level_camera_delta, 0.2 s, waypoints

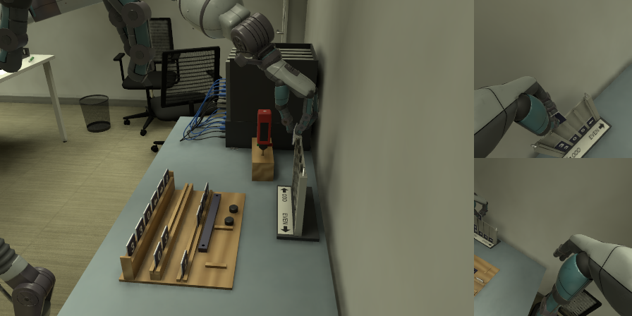R -171 93 397, 0 100 0, 100 0 -8, 119, tips 21 -14 152, 30 130 154, 6 130 155. L 149 386 892, 4 100 -1, -94 4 33, 0, tips 21 -48 153, 30 -69 154, 6 -68 155. Base. Camera 1433, 0 47 88, 100 0 0

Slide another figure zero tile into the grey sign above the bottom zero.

R500501501500500500500t500500500 L514506510501483499500t502486495i500508497m501505498 B500500500
